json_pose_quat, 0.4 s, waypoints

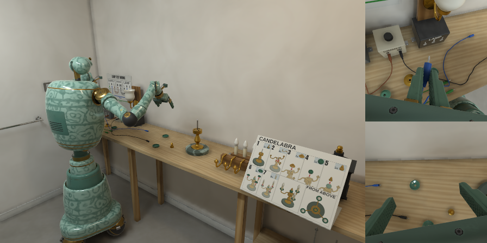R 337 -554 307, 64 1 -77, 1 -100 0, 110. L 464 159 309, 41 -41 -81, -70 -72 1, 11. Base. Camera -1113 -1409 726, 85 42 -31, 44 -90 -1
{"right": {"position": [0.337, -0.554, 0.307], "rotation": [0.003, -0.941, -0.002, -0.338], "gripper": 0.110}, "left": {"position": [0.464, 0.159, 0.309], "rotation": [0.119, 0.882, -0.357, 0.282], "gripper": 0.011}, "base": [0.000, 0.000, 0.000]}

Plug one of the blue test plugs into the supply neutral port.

{"right": {"position": [0.337, -0.555, 0.306], "rotation": [0.004, -0.941, -0.002, -0.338]}, "left": {"position": [0.464, 0.157, 0.309], "rotation": [0.118, 0.883, -0.357, 0.281], "gripper": 0.000}, "base": [-0.003, 0.052, 0.088]}
